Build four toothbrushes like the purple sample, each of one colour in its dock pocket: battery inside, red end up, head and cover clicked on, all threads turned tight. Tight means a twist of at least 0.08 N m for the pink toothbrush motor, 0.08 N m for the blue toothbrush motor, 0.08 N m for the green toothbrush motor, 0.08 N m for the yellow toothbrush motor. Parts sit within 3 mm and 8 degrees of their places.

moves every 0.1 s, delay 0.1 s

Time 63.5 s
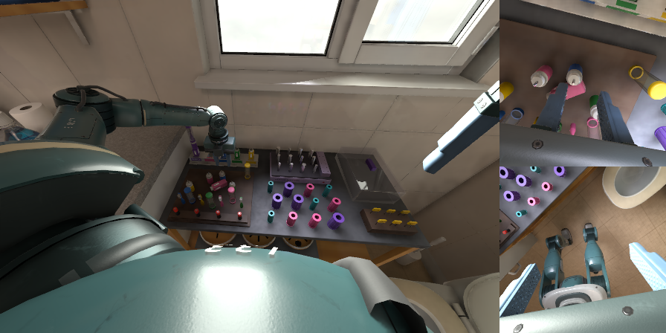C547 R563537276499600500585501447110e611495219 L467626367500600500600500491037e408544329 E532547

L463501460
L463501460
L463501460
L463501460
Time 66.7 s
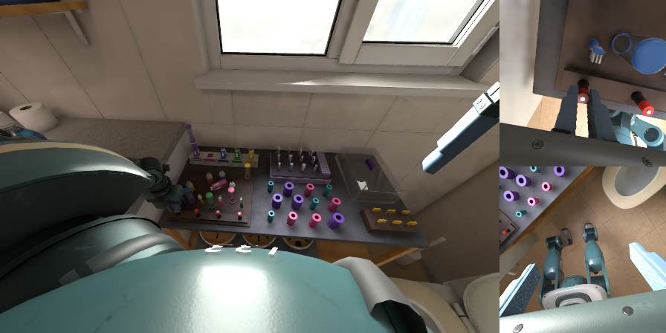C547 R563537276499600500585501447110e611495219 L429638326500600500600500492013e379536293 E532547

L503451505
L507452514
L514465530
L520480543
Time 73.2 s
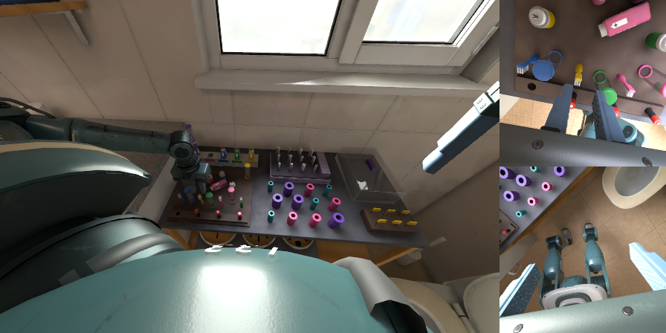C547 R563537276499600500585501447110e611495219 L451626335500600501600500492026e388540309 E532547

L496513480
L499511491
hold
hold
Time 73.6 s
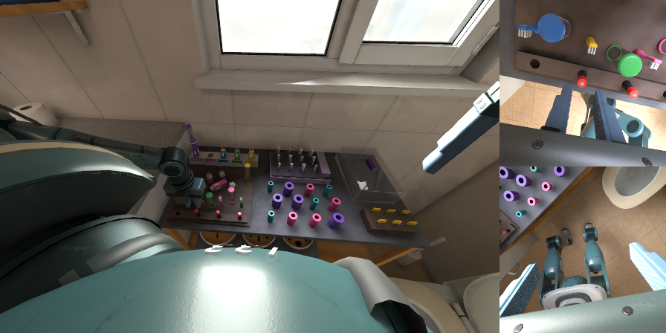C547 R563537276499600500585501447110e611495219 L449630325500600500600500492026e386539306 E532547

hold
L499512500
L499524500
L499526500
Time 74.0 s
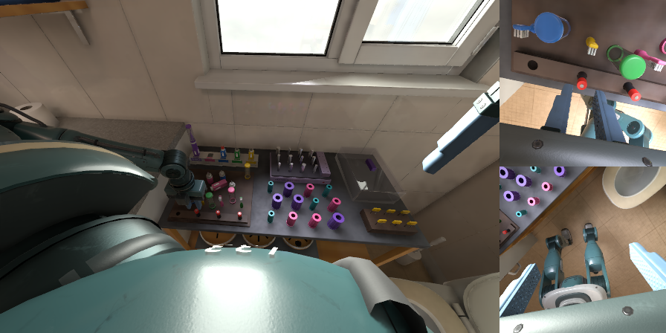C547 R563537276499600501585501447110e611495219 L449634325500600500600500492026e386540307 E532547

L499520500
L499511500
hold
L501500500
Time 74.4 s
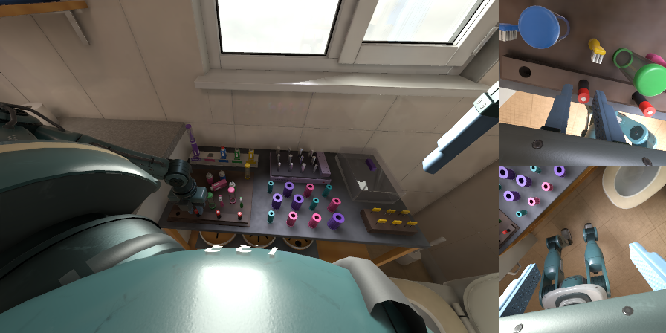C547 R563537276499600500585501447110e611495219 L448641325500600500600500492026e389542311 E532547

hold
L500500500500500500484
hold
hold
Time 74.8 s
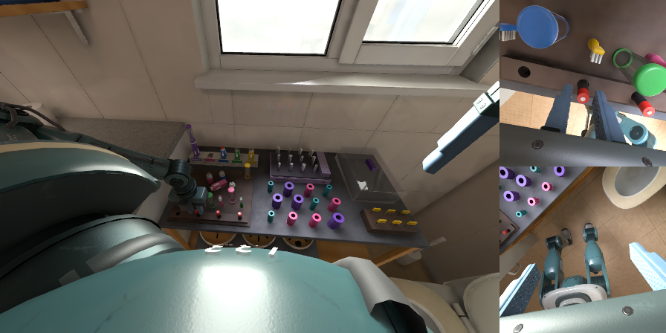C547 R563537276499600500585501447110e611495219 L449641325500600500600500492017e389542311 E532547

hold
L500497500
L500483500
L501467501
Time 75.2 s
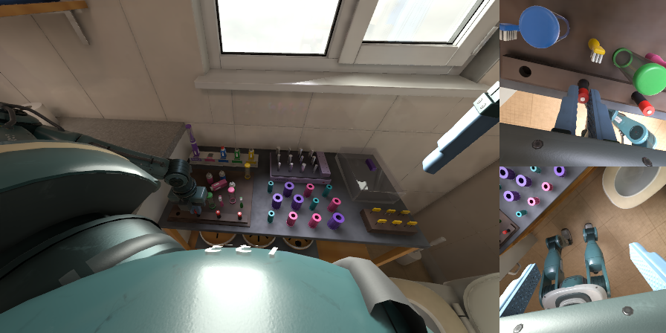C547 R563537276499600500585501447110e611495219 L449639324500600500600500492013e389542310 E532547

L502455503
L504451509
L510461523
L517475538
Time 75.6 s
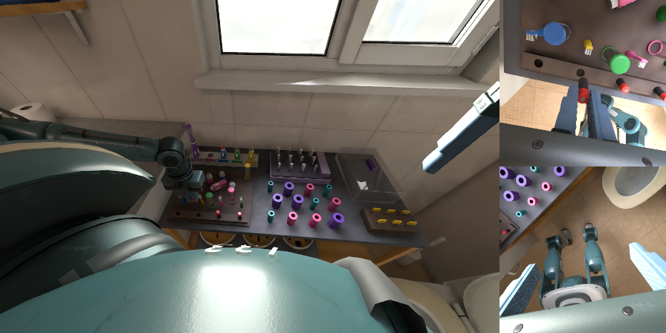C547 R563537276499600500585501447110e611495219 L450621328500600501600500492013e384538304 E532547

L522489548
L522498551
L522501551e528506534
L522501551e531503532
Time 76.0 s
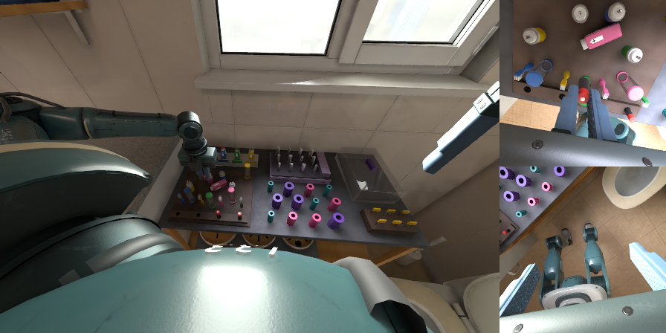C547 R563537276499600500585501447110e611495219 L460617350500600499600500492013e395542318 E532547

L522501552e533504530
L521502550e535504528
L521501551
L522501551
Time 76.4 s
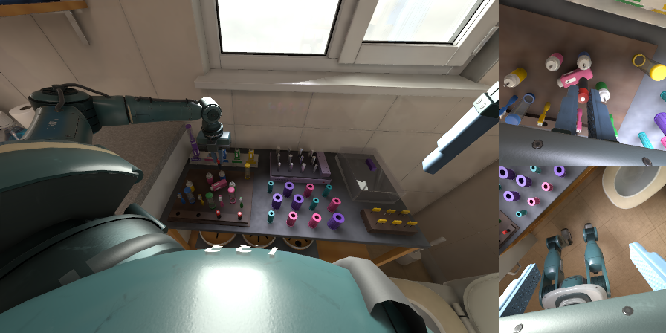C547 R563537276499600500585501447110e611495219 L468617369500600499600500492013e406543328 E532547

L522501551
L521501550
L520502548
L518503544
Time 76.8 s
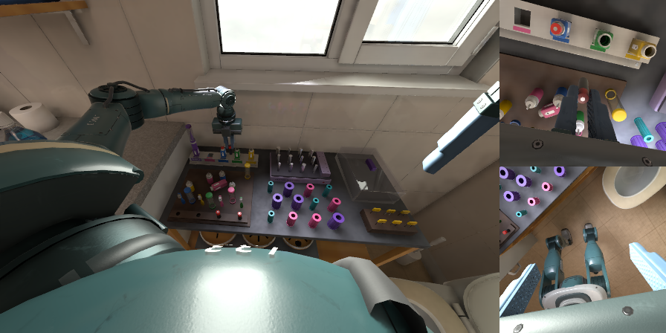C547 R563537276499600501585501447110e611495219 L478617391500600499600500492013e425545337 E532547

L514507533
L508511520
L502509509
hold
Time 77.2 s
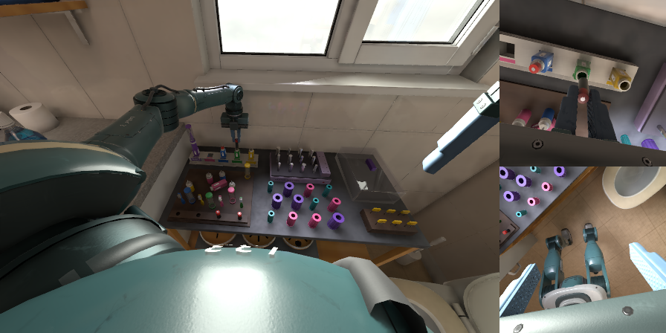C547 R563537276499600500585501447110e611495219 L483621403500600499600500492013e444550341 E532547

L499501500
hold
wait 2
L499501500
L499502500
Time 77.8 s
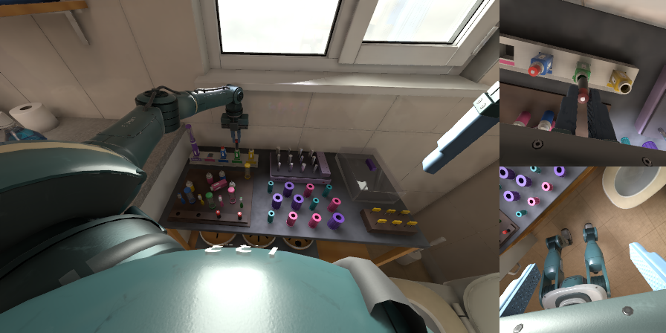C547 R563537276499600500585501447110e611495219 L483621403500600500600500492013e444550341 E532547

L499503500501500501500
L499505500
L500506500500500500500
L500506500
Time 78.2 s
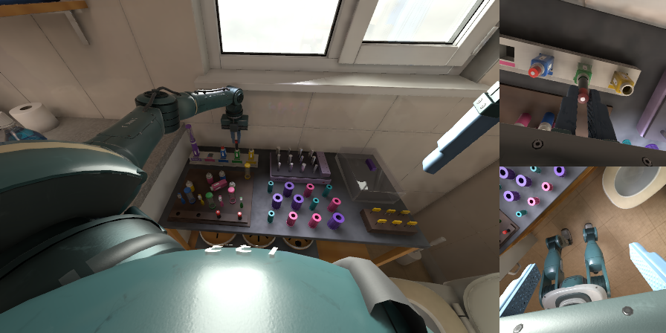C547 R563537276499600500585501447110e611495219 L483622403499600501600501492013e444550341 E532547

L500505500
L500506500
L500506500
L500506500
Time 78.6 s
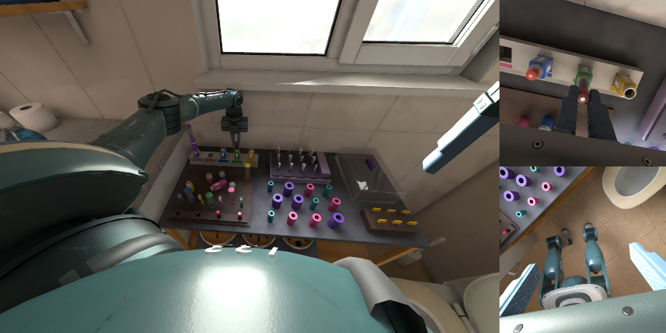C547 R563537276499600500585501447110e611495219 L483625403500600500600500492013e445552341 E532547

L500505500
L501505500
L500506500
L500506500
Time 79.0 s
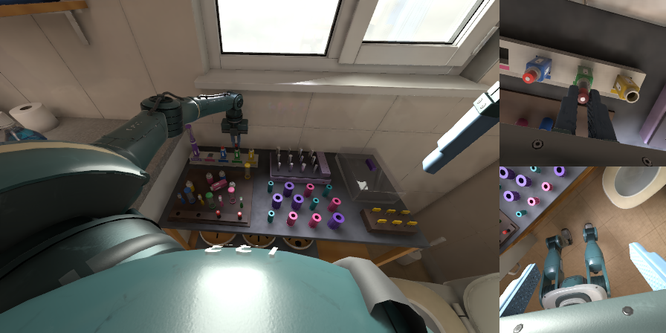C547 R563537276499600500585501447110e611495219 L483627403500600500600500492013e446553341 E532547

L500506500
L500506500
L500506500
L500505500
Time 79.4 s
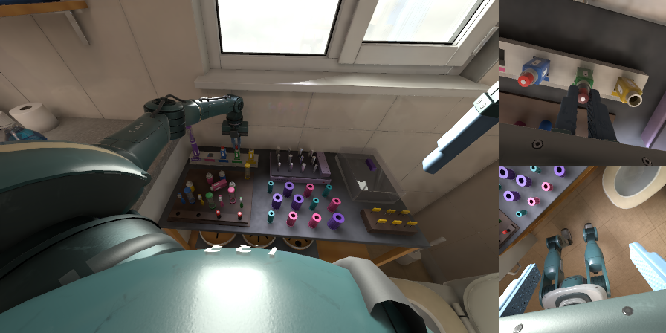C547 R563537276499600500585501447110e611495219 L483630403500600500600500492013e447555340 E532547

L500505500
L500505500e503499500
hold
L500500500
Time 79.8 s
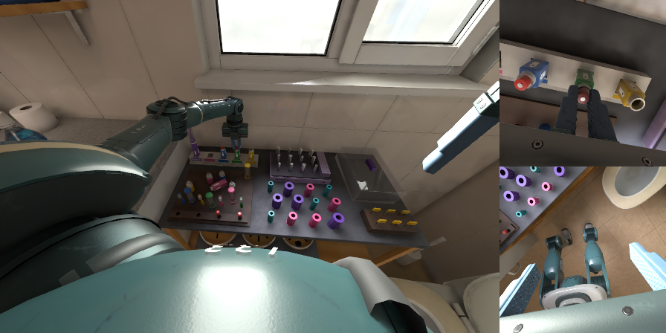C547 R563537276499600501585501447110e611495219 L483632403500600500600500492013e448555341 E532547

hold
hold
hold
hold
hold
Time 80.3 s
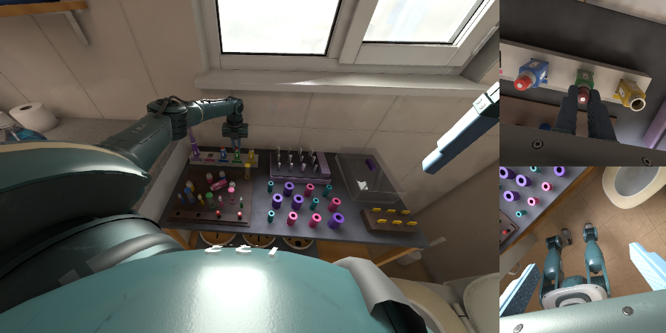C547 R563537276499600500585501447110e611495219 L483632403500600500600500492013e448555341 E532547

L500500500500500500513
hold
hold
hold
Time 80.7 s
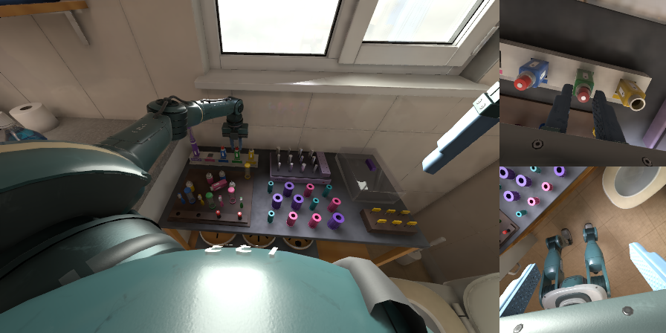C547 R563537276499600500585501447110e611495219 L483632403500600500600500492026e448555341 E532547

L499496498
L498485491
L497478480e464488498
L494485465
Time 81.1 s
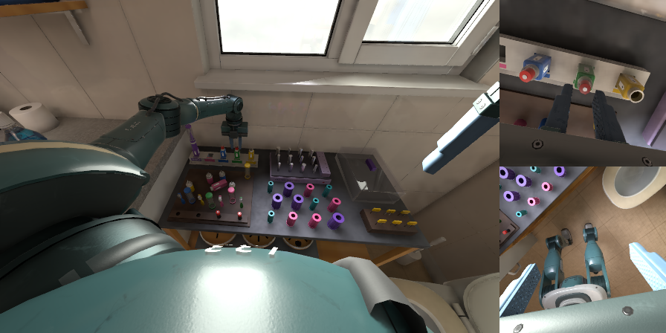C547 R563537276499600500585501447110e611495219 L482628401500600501600501492026e444553341 E532547

L492495453
L491500446
L491501443
L491502443
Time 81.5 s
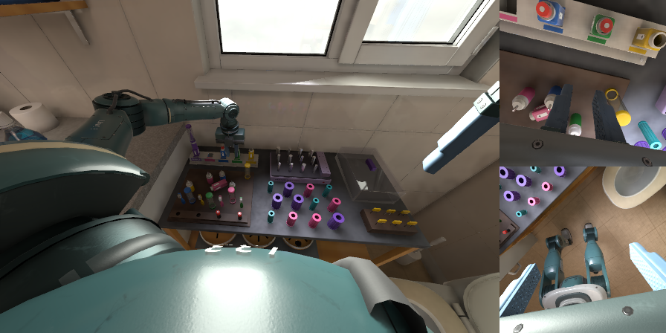C547 R563537276499600500585501447110e611495219 L479625381499600501600501492026e424549337 E532547

L491502443
L491502444498500500500
L491501444e475494485
L491501444e479494486
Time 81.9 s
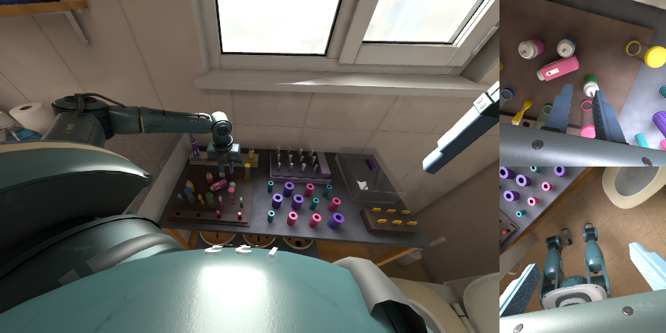C547 R563537276499600500585501447110e611495219 L474625357499600501600501492026e410548330 E532547

L491501444e479496485
L491501446e481496486
L492501449
L494500458
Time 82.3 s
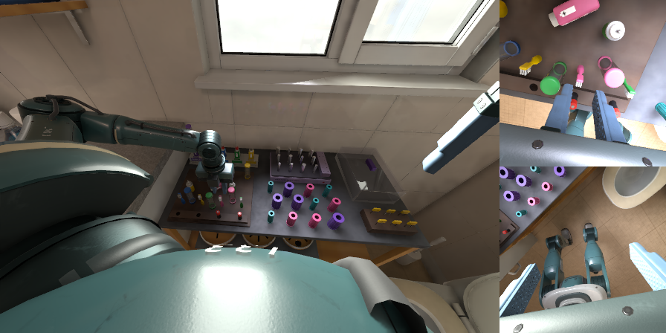C547 R563537276499600500585501447110e611495219 L470625334500600501600500492026e401546324 E532547

L495501469
L498501484
hold
L500500500
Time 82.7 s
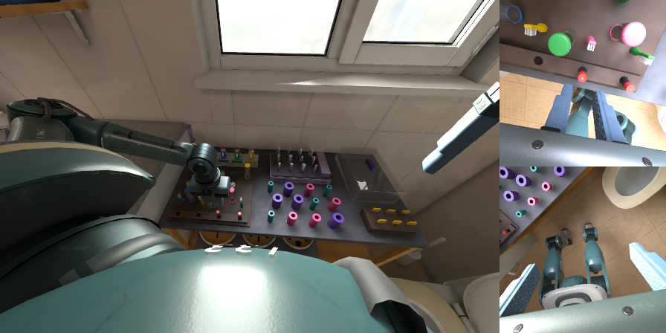C547 R563537276499600500585501447110e611495219 L469626323499600501600501492026e398546321 E532547

hold
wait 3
L501500501
hold
hold
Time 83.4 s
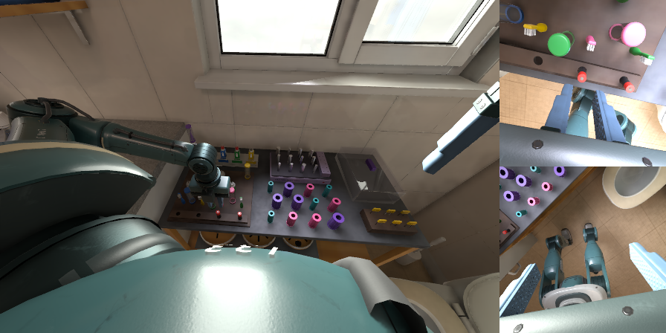C547 R563537276499600500585501447110e611495219 L469626323499600500600501492026e398546321 E532547

L500502500
L499511500
L499521500
L498527500
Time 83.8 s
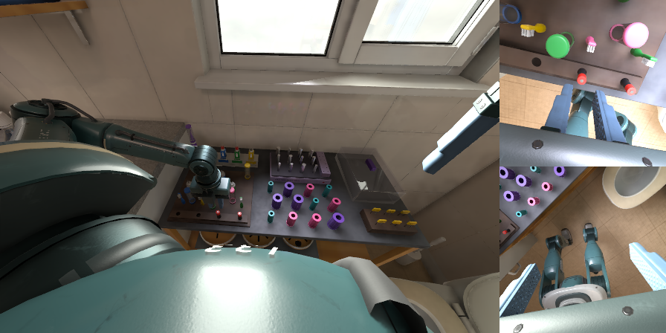C547 R563537276499600500585501447110e611495219 L469629323499600500600501492026e399546321 E532547

L499527500
L499523500
L500516500
L500509500
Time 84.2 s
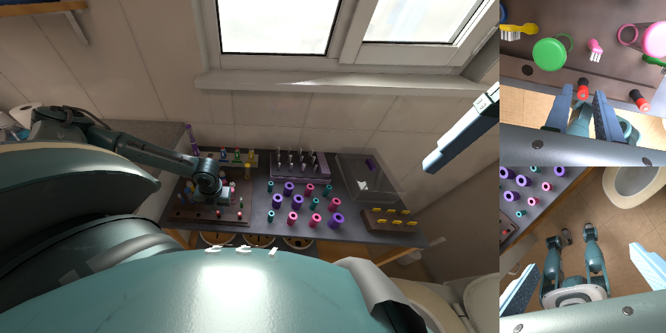C547 R563537276499600500585501447110e611495219 L468639323499600500600501492026e401550323 E532547

hold
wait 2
L500499500500500500484
hold
hold
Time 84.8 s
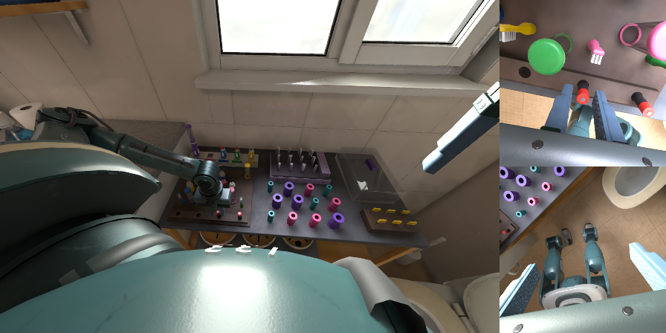C547 R563537276499600500585501447110e611495219 L468641323499600500600501492025e402551323 E532547

hold
hold
hold
L500491500
L500475500
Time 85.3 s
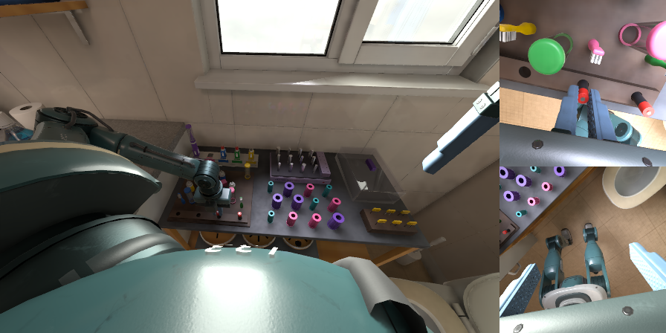C547 R563537276499600500585501447110e611495219 L468640323499600500600501492013e402551323 E532547

L500459501
L501449502
L505451511
L511462527500500500500
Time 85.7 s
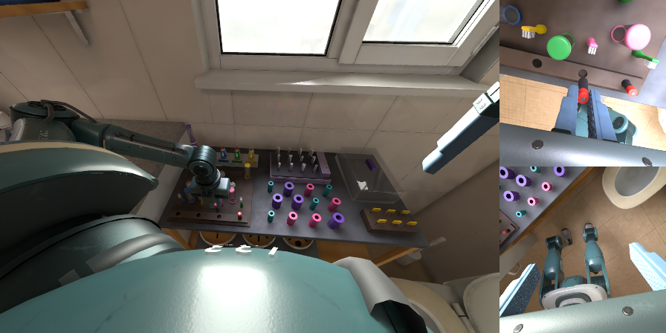C547 R563537276499600500585501447110e611495219 L468625324500600500600500492013e398546320 E532547

L516478541e514495514
L520492549
L521500553
L521503552
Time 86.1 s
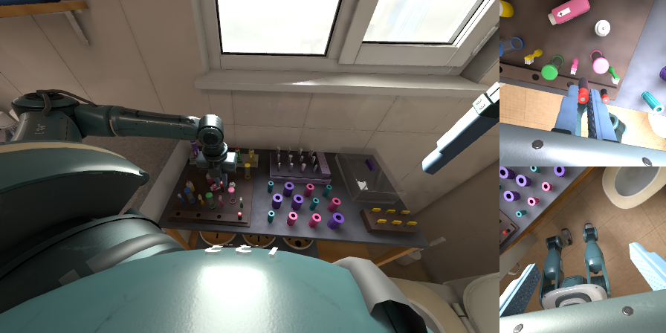C547 R563537276499600500585501447110e611495219 L476614341499600500600501492013e406545327 E532547

L521503553
L521504553e531502518
L521504553
L521503553
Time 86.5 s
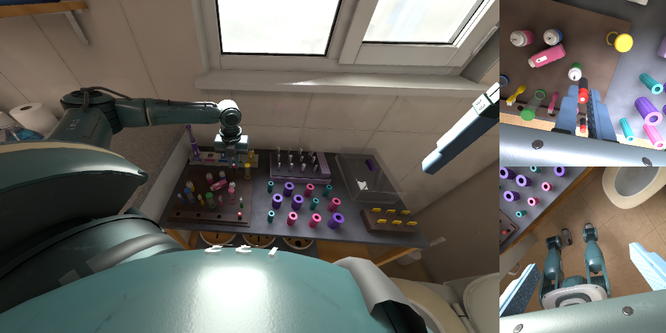C547 R563537276499600500585501447110e611495219 L484616361500600499600500492013e416546334 E532547

L520503552
L520504552
L519504550
L518504546
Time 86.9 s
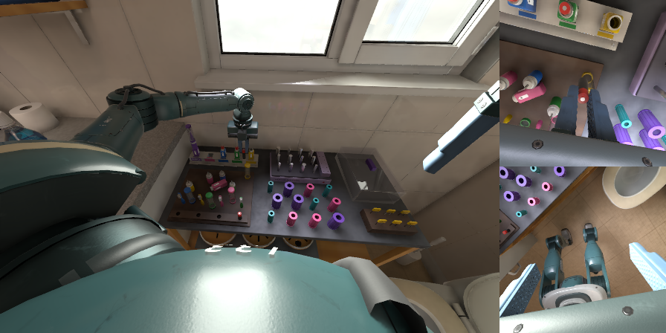C547 R563537276499600501585501447110e611495219 L493617384500600499600500492013e434548340 E532547

L515505539
L510509528
L506512517
L502509508
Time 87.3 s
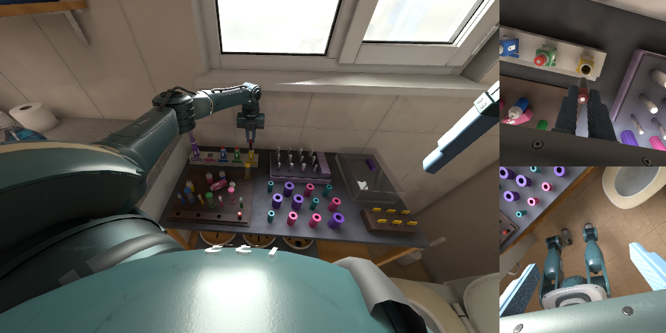C547 R563537276499600500585501447110e611495219 L500619400500600499600500492013e455551341 E532547

hold
hold
hold
hold
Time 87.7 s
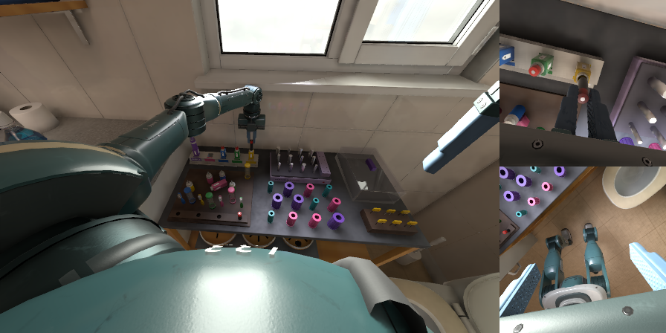C547 R563537276499600500585501447110e611495219 L500621402500600500600500492013e460552341 E532547

hold
L500501499
hold
L500500500
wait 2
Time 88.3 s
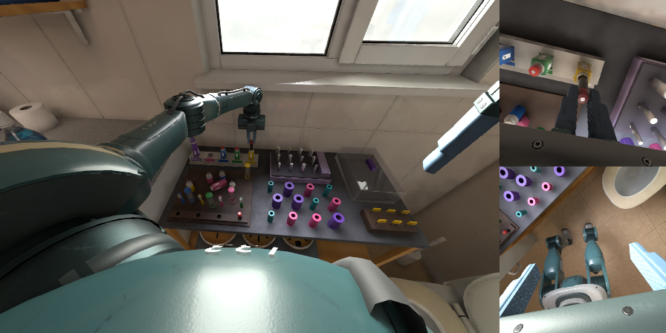C547 R563537276499600500585501447110e611495219 L500621402500600500600500492013e459552341 E532547

L500500500
L499501501
L499503501
L500505500
L500506500
L500506500
